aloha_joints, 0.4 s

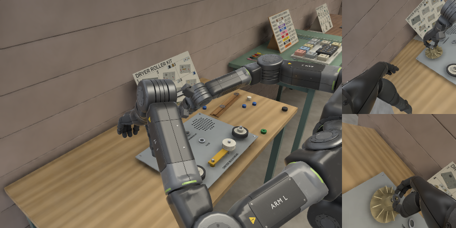R joints 87 2 -99 68 56 -59 62, 574 102 114, 2 0 -100, 96 29 2, 20, tips 15 28 124, 24 65 125, 6 62 125, -11 43 56, -22 42 51. L joints 58 73 -28 109 81 -86 14, 438 380 304, 0 0 -100, -97 25 0, 96, tips 15 12 123, 21 -106 124, 4 -106 125, -13 -107 122, -28 -104 102. Torso joints 361. Base. Camera -23 797 774, 56 -65 -52, -76 -65 -1
[1.012, 1.273, -0.489, 1.900, 1.414, -1.505, 0.250, 1.00, 0.015, 0.012, 0.123, 0.021, -0.106, 0.124, 0.004, -0.106, 0.125, -0.013, -0.107, 0.122, -0.028, -0.104, 0.102, 1.514, 0.030, -1.722, 1.193, 0.984, -1.022, 1.083, 0.21, 0.015, 0.028, 0.124, 0.024, 0.065, 0.125, 0.006, 0.062, 0.125, -0.011, 0.043, 0.056, -0.022, 0.042, 0.051, 0.361, 0.000, 0.000, 0.000]

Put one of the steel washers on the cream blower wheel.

[1.011, 1.274, -0.488, 1.899, 1.415, -1.504, 0.249, 1.00, 0.015, 0.012, 0.123, 0.021, -0.106, 0.124, 0.004, -0.106, 0.125, -0.013, -0.107, 0.122, -0.028, -0.104, 0.102, 1.510, 0.030, -1.723, 1.192, 0.979, -1.018, 1.085, 0.06, 0.017, 0.044, 0.119, 0.022, 0.056, 0.122, 0.006, 0.054, 0.122, -0.011, 0.043, 0.056, -0.022, 0.042, 0.051, 0.361, 0.000, 0.000, 0.000]
